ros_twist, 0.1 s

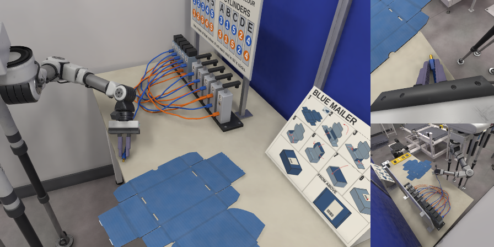R 514 -100 17, -23 -67 -71, -95 32 1, 14. Base. Camera 447 -968 847, 26 73 -63, 94 -33 0

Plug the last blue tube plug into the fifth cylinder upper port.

twist: {linear: {x: -0.002, y: -0.002, z: 0.119}, angular: {x: 0.00, y: 0.00, z: 0.26}}
gripper: {position: 0.000}
cmd_vel: {linear: {x: 0.000, y: 0.000}, angular: {z: 0.00}}
